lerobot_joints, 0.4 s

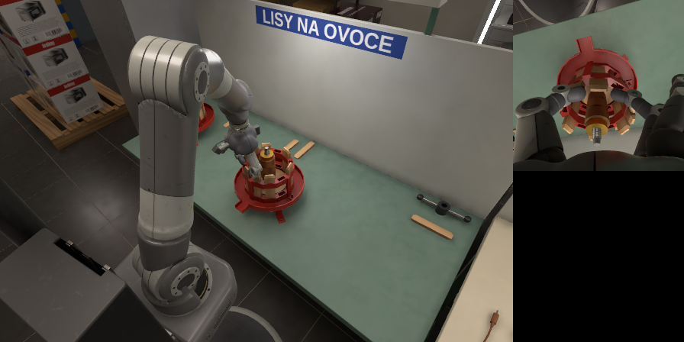R joints 15 15 32 119 -27 54 -53, 503 96 204, 4 -1 -100, 46 89 1, 39, tips 0 -33 158, 30 122 159, 0 30 160, -30 119 162. Torso joints 725. Base. Camera -100 -361 926, 59 41 -70, 51 -86 -7
{"j1.pos": 15.4, "j2.pos": 15.3, "j3.pos": 31.5, "j4.pos": 119.3, "j5.pos": -26.8, "j6.pos": 54.1, "j7.pos": -53.5, "grip.pos": 26, "thumb_x.pos": 0.0, "thumb_y.pos": -32.7, "thumb_z.pos": 158.2, "index_x.pos": 30.3, "index_y.pos": 122.1, "index_z.pos": 159.0, "middle_x.pos": 0.0, "middle_y.pos": 30.0, "middle_z.pos": 160.0, "ring_x.pos": -30.3, "ring_y.pos": 118.8, "ring_z.pos": 162.2, "t1.pos": 724.7, "forward.pos": 0.0, "left.pos": 0.0, "turn_left.pos": 0.0}

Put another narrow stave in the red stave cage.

{"j1.pos": 16.2, "j2.pos": 13.1, "j3.pos": 32.1, "j4.pos": 118.1, "j5.pos": -25.9, "j6.pos": 57.7, "j7.pos": -56.3, "grip.pos": 26, "thumb_x.pos": 0.0, "thumb_y.pos": -33.0, "thumb_z.pos": 158.3, "index_x.pos": 30.3, "index_y.pos": 123.9, "index_z.pos": 157.5, "middle_x.pos": 0.0, "middle_y.pos": 29.8, "middle_z.pos": 159.9, "ring_x.pos": -30.3, "ring_y.pos": 124.4, "ring_z.pos": 157.3, "t1.pos": 724.7, "forward.pos": 0.0, "left.pos": 0.0, "turn_left.pos": 0.0}
